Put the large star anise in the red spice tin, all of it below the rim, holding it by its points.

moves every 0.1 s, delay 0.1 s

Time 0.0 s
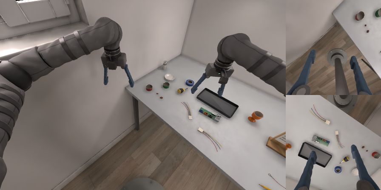C548 R583617360500600500401500512124e630567293 L467607365500600500599500488124e399557319

hold
R495503503500503500500
R488507508500508500500
R479512514500514500500
R472515518500519500500
R468518520500521500500
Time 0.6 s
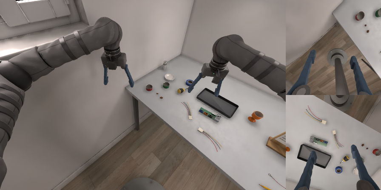C548 R578620363500600500403500522124e627568296 L467607365500600500599500488124e399557319

R467518521501522500460
R467519521501522500460
R466519521501522500460
R466519521500522500460
R466519522501523500460
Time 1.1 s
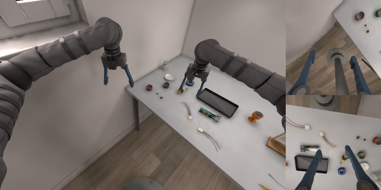C548 R564628372500600499415500552084e616570306 L467607365500600500599500488124e399557319

R467519521501523500460
R467519521501523500460e467510518
R467520521501522500479
R467521521501522500500
R468523520501522500500
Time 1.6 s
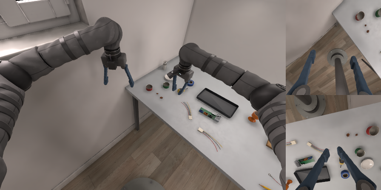C548 R549637382500600499439501579028e599574316 L467607365500600500599500488124e399557319

R469524519501522500500
R471526519501522500500
R472528518501522500500
R476528516501521500500
R481525512501518500500
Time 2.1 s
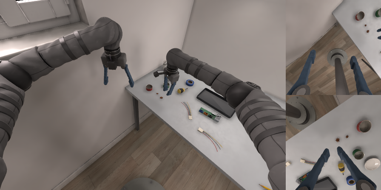C548 R538647389500600499465501594028e586577320 L467607365500600500599500488124e399557319

R487520509501513500500
R492515505
R495511503501504500500
R497508502
R499506501
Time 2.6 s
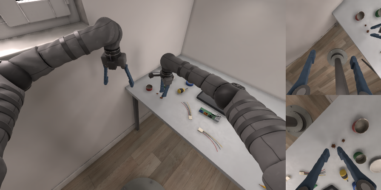C548 R533654392500600499479501598028e577580321 L467607365500600500599500488124e399557319

R500504501
hold
hold
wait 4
R499505500
R498511499
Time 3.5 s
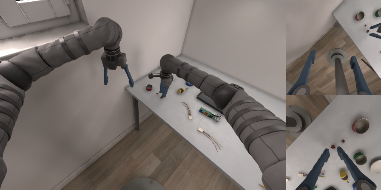C548 R533656392500600500480500598028e576581321 L467607365500600500599500488124e399557319

R497518498
R497520499
R498519499
R499515500
R500510500
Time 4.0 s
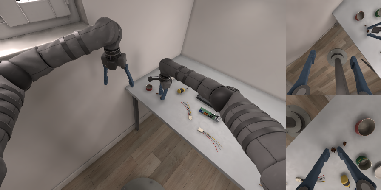C548 R532662392500600500480500598028e574584321 L467607365500600500599500488124e399557319

R500506500
R500504500
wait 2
R500500500
R500499500
hold
R500500500
hold
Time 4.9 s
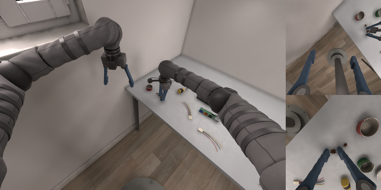C548 R532664392500600500480500598028e573585320 L467607365500600500599500488124e399557319

hold
R499501500500500500494
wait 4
R500500499
hold
hold
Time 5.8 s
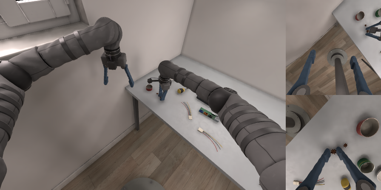C548 R532664391500600500480500598022e573585320 L467607365500600500599500488124e399557319

hold
R501495500
R501490500
R500483501501501500500
R499479502501503501500
R495474506503508501500
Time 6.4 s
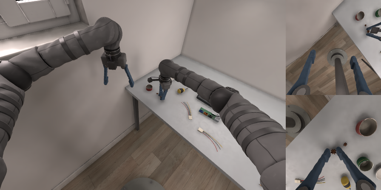C548 R532662391500600500480500598022e574584321 L467607365500600500599500488124e399557319

R490473512505514502500
R482478519507518503500
R476486526508521504500
R472493530508521504500
R470498532508522505500
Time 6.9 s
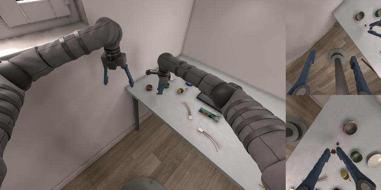C548 R527652397498600508499492600022e573580322 L467607365500600500599500488124e399557319

R470500533509521505500
R471500533509521506500
R474502529508519506500
R478505525507516505500
R484509518505511503500
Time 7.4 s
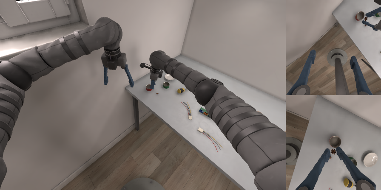C548 R515652410494598519530483594022e557577324 L467607365500600500599500488124e399557319

R489511512504506502500
R495510507502503501500
R498508504
R499505502
hold
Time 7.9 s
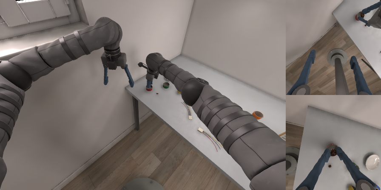C548 R510656415493597524540481589022e544576323 L467607365500600500599500488124e399557319

hold
hold
hold
R500500500500500500506
hold
hold
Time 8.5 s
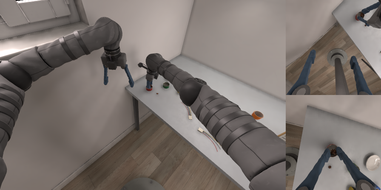C548 R510656415493597524540481589022e543576323 L467607365500600500599500488124e399557319

hold
R500498500
R500493500
R501487498499500499500
R501482496496500499500
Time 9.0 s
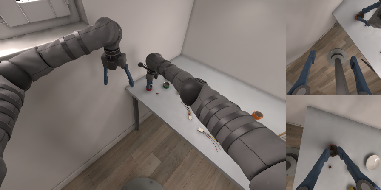C548 R510656415493597524541481589028e544576323 L467607365500600500599500488124e399557319

R503478489493500498540
R505477480488500497540
R507480475487500496540
R506486477489500497540
R503490481492499498538e513490504
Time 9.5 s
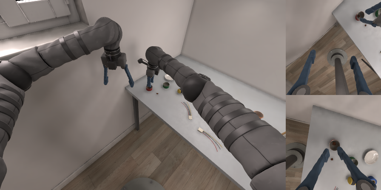C548 R511647410496599514540489591032e545572324 L467607365500600500599500488124e399557319

R504495483493500499500e515482506
R505496483494500498500e512475506
R506498484494501498500e508474505
R506498485494500499500e505478504
R506498488495500499500e502483502
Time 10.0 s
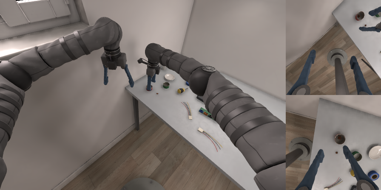C548 R513644403499600505539496592070e550565326 L467607365500600500599500488124e399557319

R504498492496500500500
hold
hold
hold
R500500500
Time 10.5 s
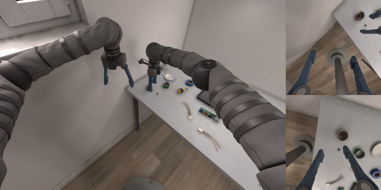C548 R514644400500600500539500592070e551560327 L467607365500600500599500488124e399557319

hold
hold
hold
hold
hold
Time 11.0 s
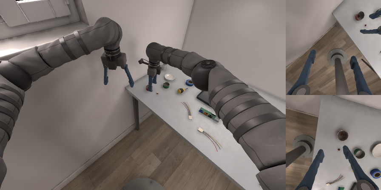C548 R514644400500600500539500592070e551561327 L467607365500600500599500488124e399557319

hold
hold
hold
hold
hold
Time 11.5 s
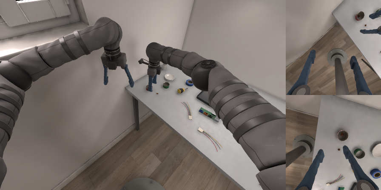C548 R514644400500600500539500592070e551561327 L467607365500600500599500488124e399557319

done
